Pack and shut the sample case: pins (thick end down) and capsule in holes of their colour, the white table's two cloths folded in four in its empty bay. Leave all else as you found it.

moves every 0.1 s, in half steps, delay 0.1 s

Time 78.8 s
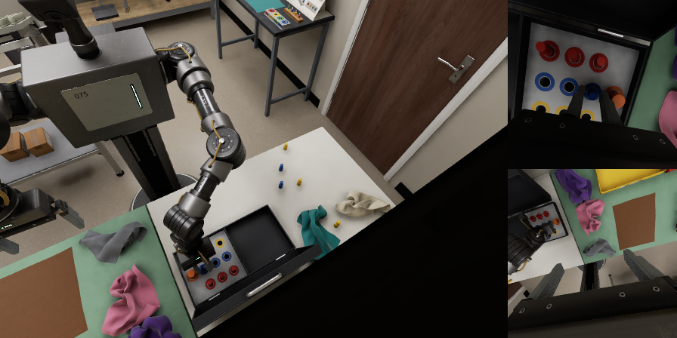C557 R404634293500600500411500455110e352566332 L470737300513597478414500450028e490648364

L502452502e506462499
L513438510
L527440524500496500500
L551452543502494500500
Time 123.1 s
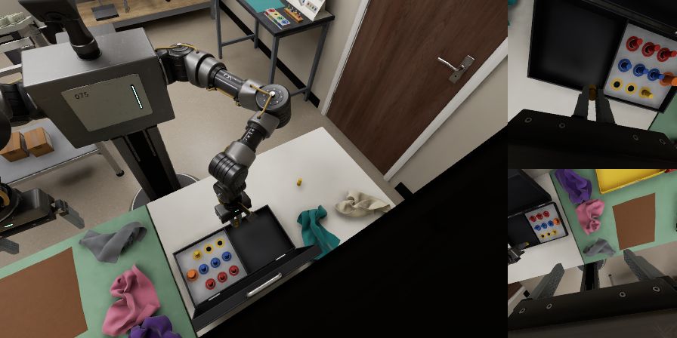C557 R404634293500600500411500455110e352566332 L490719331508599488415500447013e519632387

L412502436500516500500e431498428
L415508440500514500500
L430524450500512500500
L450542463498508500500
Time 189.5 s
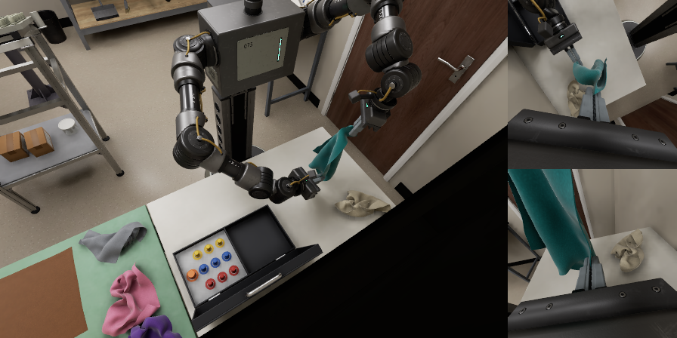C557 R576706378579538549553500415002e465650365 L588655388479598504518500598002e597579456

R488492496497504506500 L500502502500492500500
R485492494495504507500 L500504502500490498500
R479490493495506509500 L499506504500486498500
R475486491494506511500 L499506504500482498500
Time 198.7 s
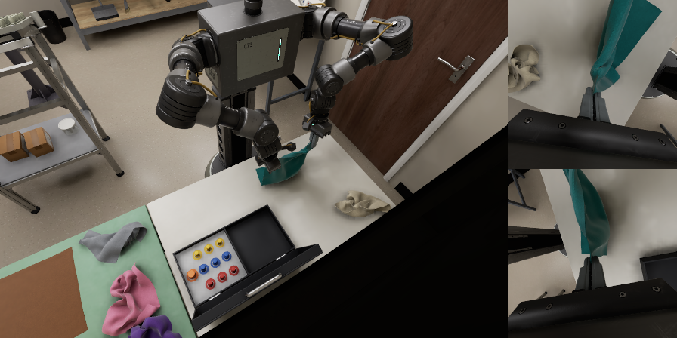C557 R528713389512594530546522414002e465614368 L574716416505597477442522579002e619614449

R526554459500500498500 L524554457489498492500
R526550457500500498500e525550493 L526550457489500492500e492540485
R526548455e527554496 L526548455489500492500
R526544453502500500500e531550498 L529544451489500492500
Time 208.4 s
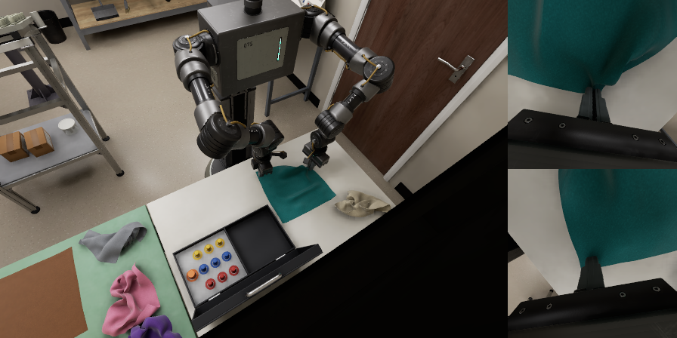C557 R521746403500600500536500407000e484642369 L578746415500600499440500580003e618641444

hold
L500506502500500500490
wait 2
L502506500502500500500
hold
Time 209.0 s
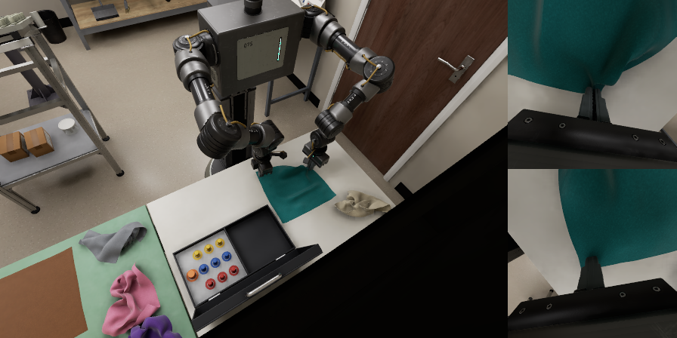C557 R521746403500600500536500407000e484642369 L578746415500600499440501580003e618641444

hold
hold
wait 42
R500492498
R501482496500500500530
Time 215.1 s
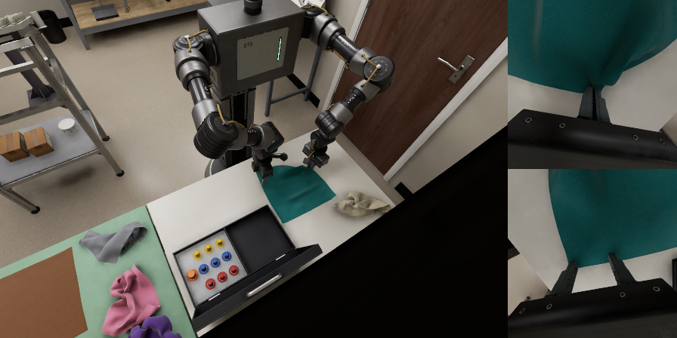C557 R521746399500600500537500407058e482641369 L578746415500600500440500580003e618641444

hold
hold
R500504500500500500495
hold
hold
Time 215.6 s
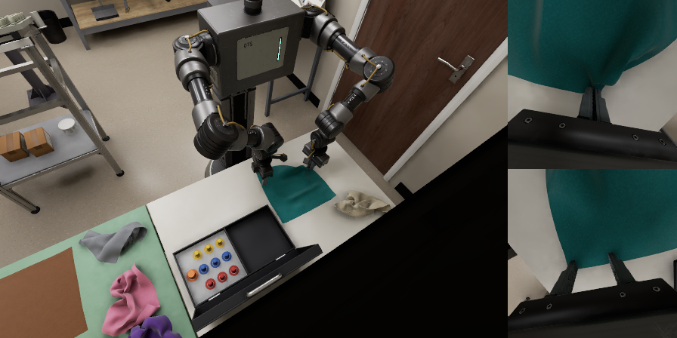C557 R521746400500600500537500407053e482641369 L578746415500600500440500580003e618641444

hold
R500504498500500500494
hold
hold
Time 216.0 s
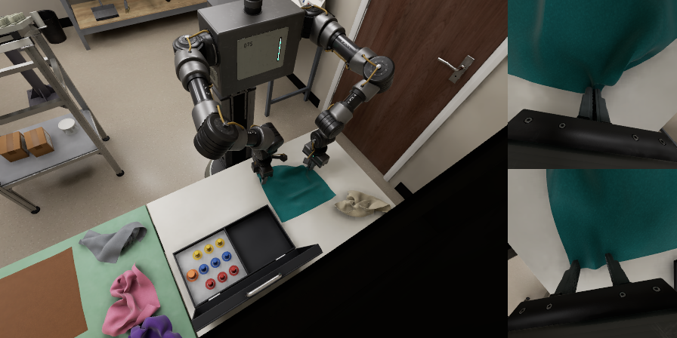C557 R521746399500600500537500407047e482641368 L578746415500600500440500580003e618641444

hold
R500504500500500500496
hold
R500504500500500502494
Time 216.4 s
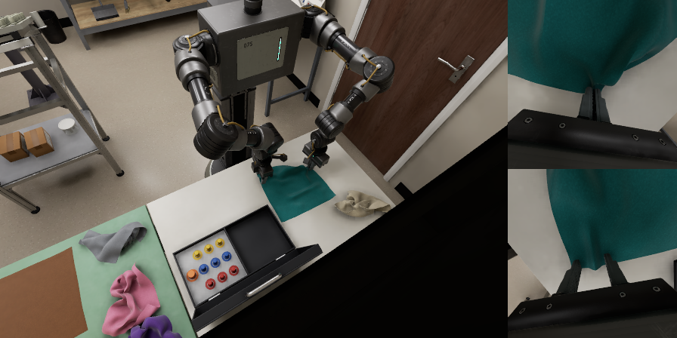C557 R521746400500600500537500407043e482642368 L578746415500600500440500580003e618641444

hold
hold
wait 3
R500504498500500500495
hold
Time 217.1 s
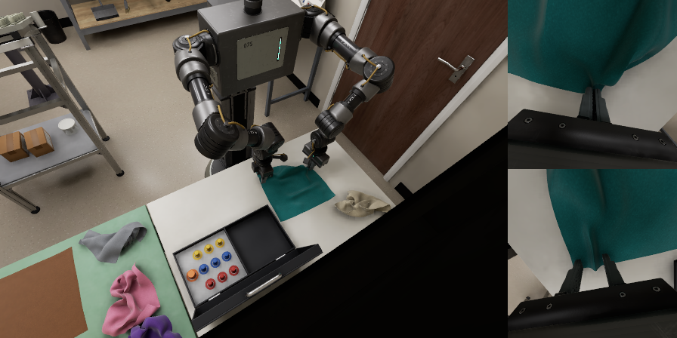C557 R521746400500600500537500407037e483641369 L578746415500600500440500580003e618641444

hold
hold
R500504500500500500495
hold
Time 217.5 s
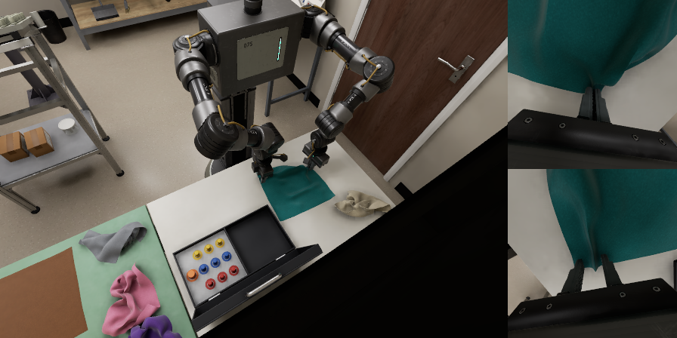C557 R521746399500600500537500407027e482641369 L578746415500600500440500580003e618641444

hold
hold
R500504498502500500495
hold
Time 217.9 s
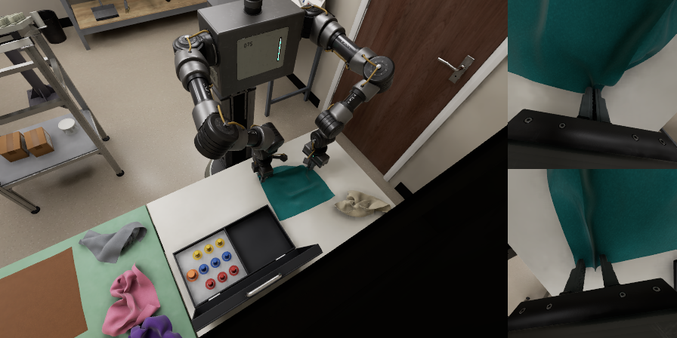C557 R521746400500600500537500407022e482641369 L578746415500600500440500580003e618641444

hold
hold
R500504500500500500495
hold
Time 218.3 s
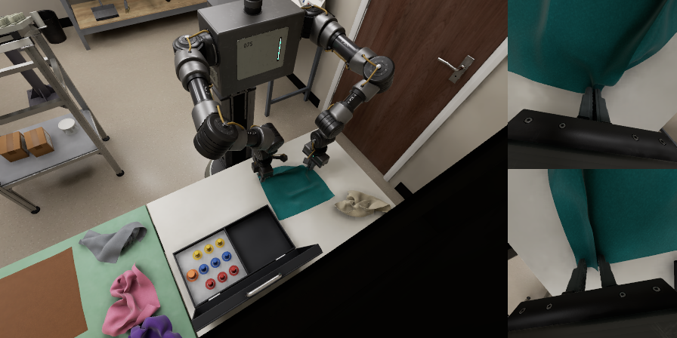C557 R521746399500600500537500407018e482642368 L578746415500600500440500580003e618641444

hold
hold
R500504500500500500495
hold
hold
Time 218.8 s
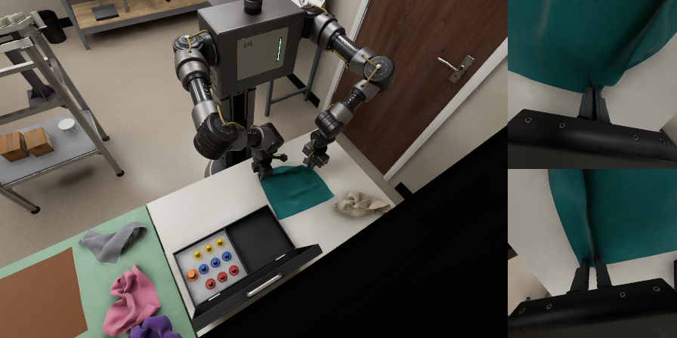C557 R521746400500600500537500407013e482642368 L578746415500600500440500580003e618641444

hold
R500504498500500500493
hold
R500504500500500500504
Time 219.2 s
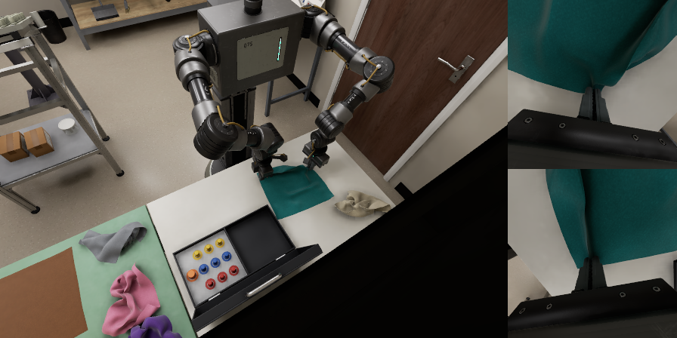C557 R521747399501600500537500407003e482642368 L578746415500600500440500580003e618641444

hold
R500504500500500502495
hold
hold
hold
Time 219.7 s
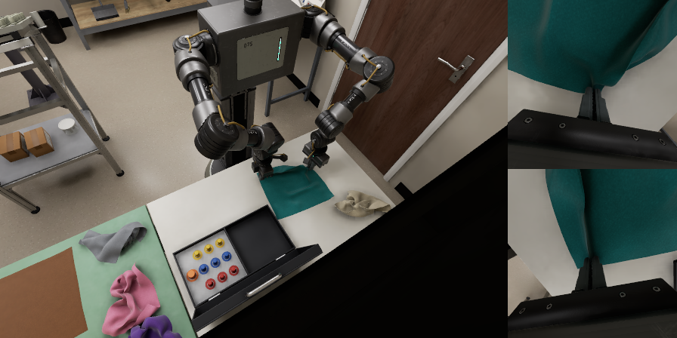C557 R521747399500600500537500407002e483642369 L578746415500600500440500580003e618641444

hold
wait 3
R500496500502498500500e498490498 L499498506500502500500
R498488500502496500500e500484500 L496490512
R496474499500494500500 L493478519500504500500
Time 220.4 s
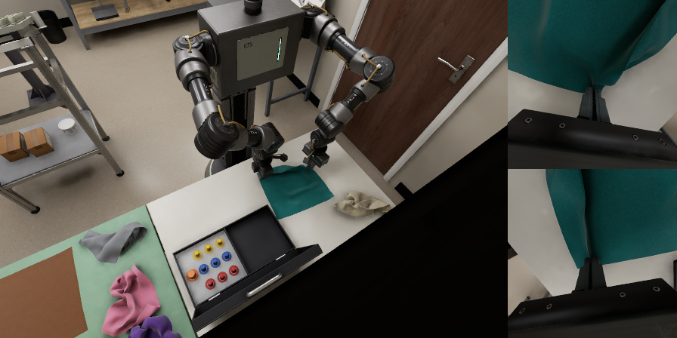C557 R521745399500600501539501408002e482640369 L577745416500600500441500581003e618640445

R492464501498492500500 L491468525500506500500
R488464500500488500500 L487470535500508500500
R488468498500488500500 L483476540502508500500
R490478497500490500500 L478480543502506500500
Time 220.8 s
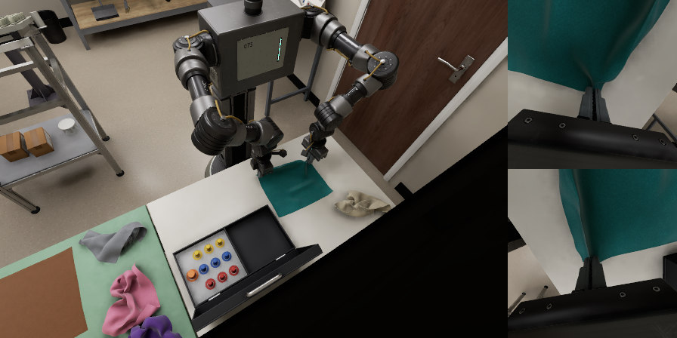C557 R519739399500600500544500410002e480634368 L575740422500600499445500583003e620636446

R492484497500492500500 L478484545500506500500
R492490499500494500500 L480484546500508500500
R494490499500494500500 L480484544500508500500
R496492499 L483488536
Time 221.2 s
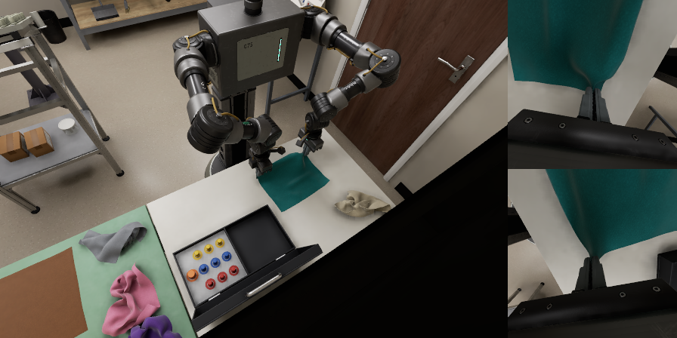C557 R518736399500600500549500413002e478632367 L570736432500600499449501586003e620634446

R496494497500496500500 L489492525502504500500
L494496511502502500500
hold
hold
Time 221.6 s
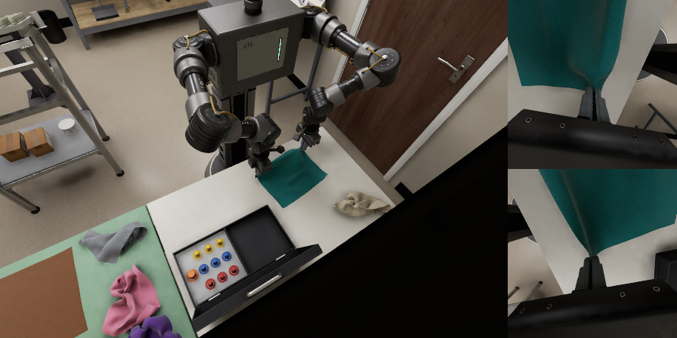C557 R517735398500600500550500413002e478631367 L569736434500600500450500587003e620634446

hold
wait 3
R500498500500500498500 L500498500
R500496500503502494500 L500494498
R502494500505504491500 L500490498
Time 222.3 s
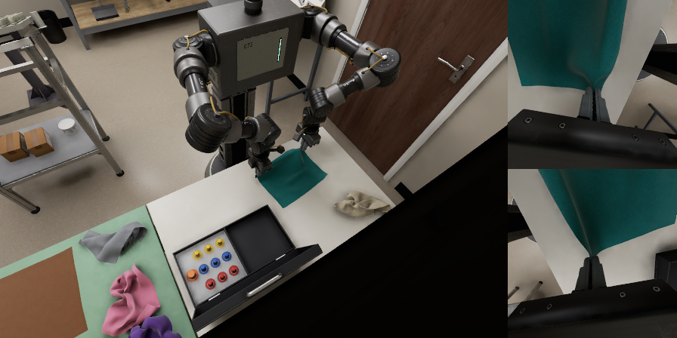C557 R517735398502600501549500413002e476631367 L569735434500600500450500587003e620633446

R502492498508504487500 L503488496e496482499
R502490498508504483500 L503484496e502480502
R503488496509504481500 L503482494e500482502
R501486496508504483500 L503482494
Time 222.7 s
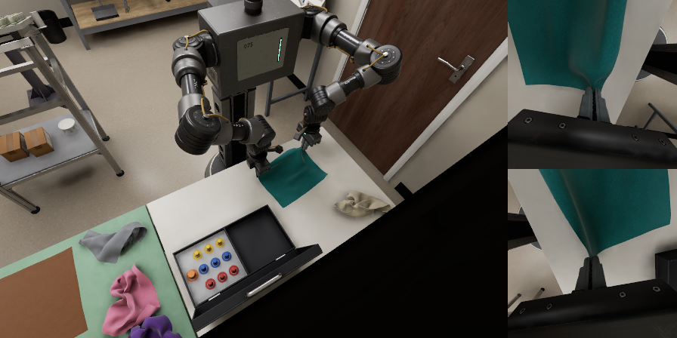C557 R518733398512599506547500412002e466632365 L570732433500600500450500587003e620630446

R503486496510506483500 L503484494
R502488498511506481500 L504484497
R502488498509506481500 L505482495
R500488498509504481500 L503482494
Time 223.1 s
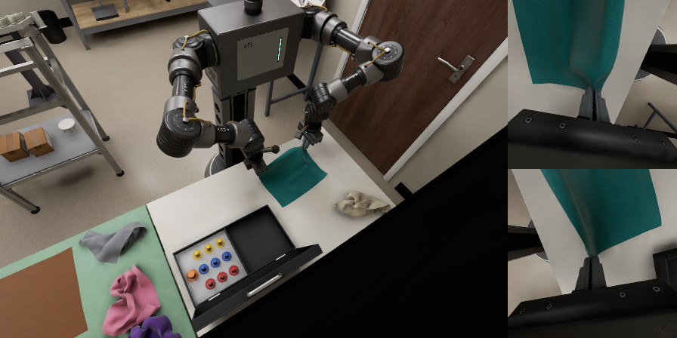C557 R518731397525596512543500410002e453634364 L571729432500600500450500587003e620627447

R502486498509504481500e445510501 L503482494
R503486496509506481500e445510503 L503484494
R503486496509506481500 L503484494
R503488496509506481500 L503484496
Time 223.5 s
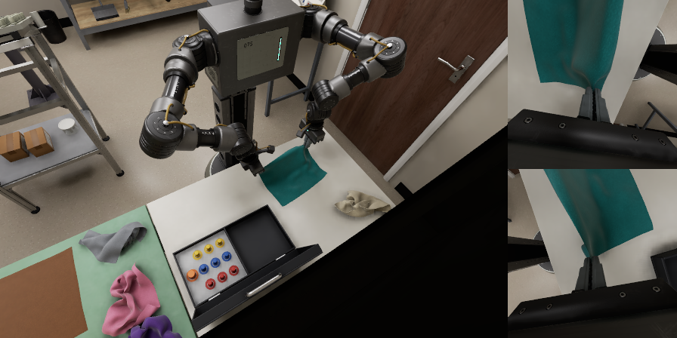C557 R519728397537591516540500408002e442637364 L571726431500600500450500587003e620624447

R503484496507506481500 L503480494
R503486496507506481500 L503482494
R503486496507504481500 L504484497
R503486496508504483500 L504484497
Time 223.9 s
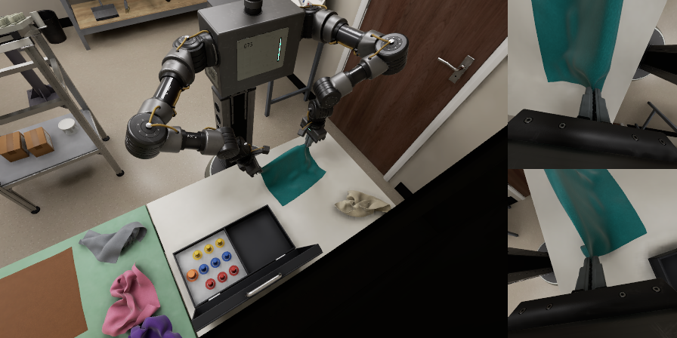C557 R519726396548586519537500407002e431640366 L572722430500600500450500587003e621621448

R503486496506504485500 L505486495
R500490498506504487500 L503488496
R500494500503502490500 L502492498
hold
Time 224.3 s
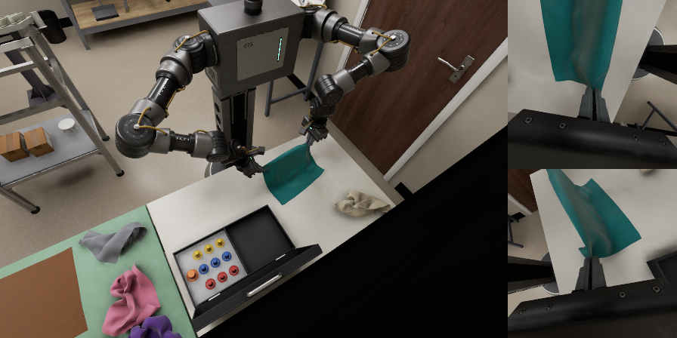C557 R520723396557580521535500406002e424643368 L572720429500600500450500587003e621620449

hold
hold
hold
R498500500
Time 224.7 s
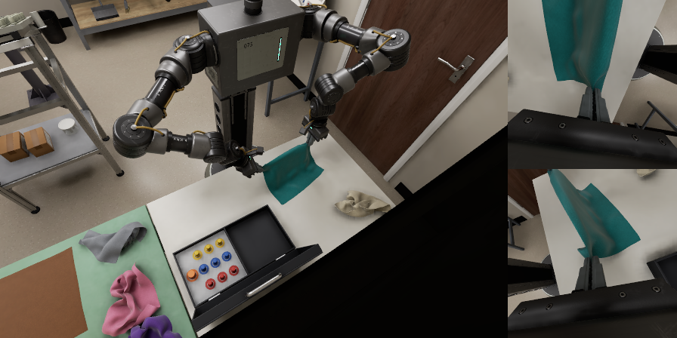C557 R520723396558579521535500406002e424643368 L572719429500600500450500587003e621619449

hold
hold
hold
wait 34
R502500498500500502500
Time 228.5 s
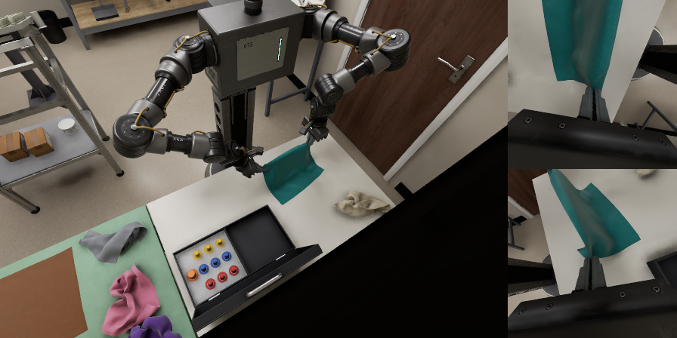C557 R520723396557579521535500406002e424643368 L572719429500600500450500587003e621619449

R503500496501496504500 L502502500502500500500
R507502495501492508500 L502506500506498503500
R509504493503490510500 L504508501507496505500
R511504493502490512500 L504508501507496505500
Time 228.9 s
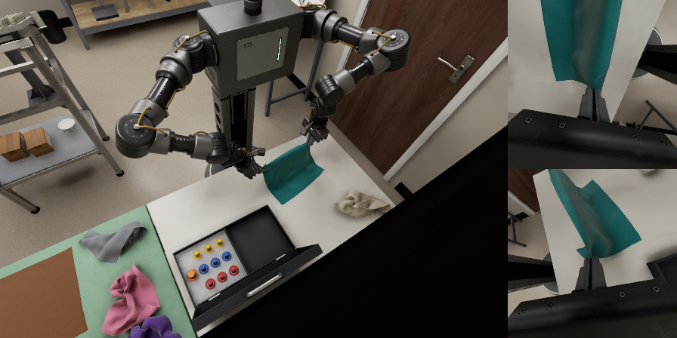C557 R521724394552582525539504408002e428641367 L573721429498600504449496586003e622621449

R509504493502490512500 L504508499507498505500
R509504493502490512500 L502506498507498505500
R509504491502490512500 L502506500507498505500
R509504491502490512500 L502506500507496505500
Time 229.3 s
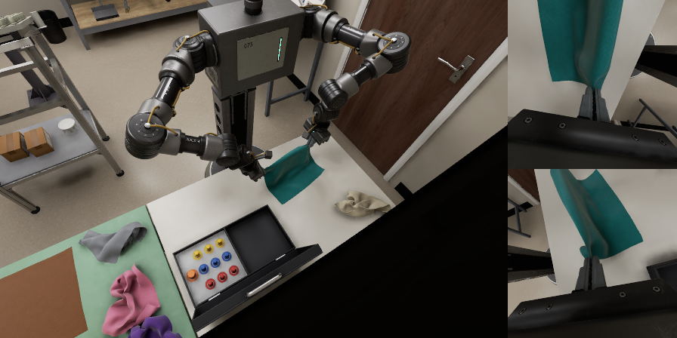C557 R523725393543585530545509411002e436638365 L573722429494599509448490585003e623623450

R509504491502488512500 L502508500509496505500
R509504491502488512500 L502508498509496505500
R509504491502490514500 L502508498507498505500
R509504493500490514500e551480497 L502508498507498505500
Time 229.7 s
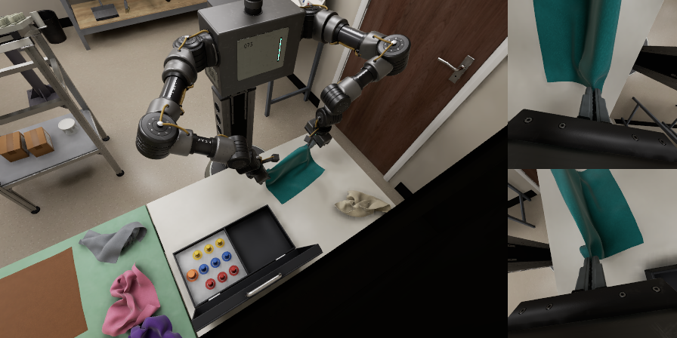C557 R524725391534588534550514415002e445636364 L574723428491599514446483583003e624625450

R509504493500490514500 L504508501507496505500
R509504491502490512500 L504510501507496505500
R509504491502490512500 L504510501507496505500
R509506491502490514500 L502510498509496505500
